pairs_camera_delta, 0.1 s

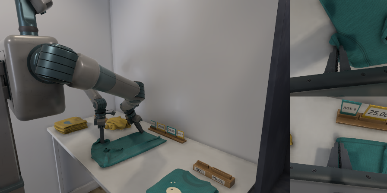R -28 261 1397, 39 76 52, 67 15 -73, 4. L -288 302 1258, 1 98 22, 26 21 -94, 6. Base. Camera 582, -2 -97 -22

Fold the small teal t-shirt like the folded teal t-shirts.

R: position x=+2 y=-4 z=-2 rotation rx=+1.1 ry=-0.3 rz=+1.3 grip=+2 | L: position x=+2 y=-13 z=-5 rotation rx=+1.1 ry=-2.8 rz=-0.6 grip=+1 | base forward=+0 left=+0 turn_left=+0.0
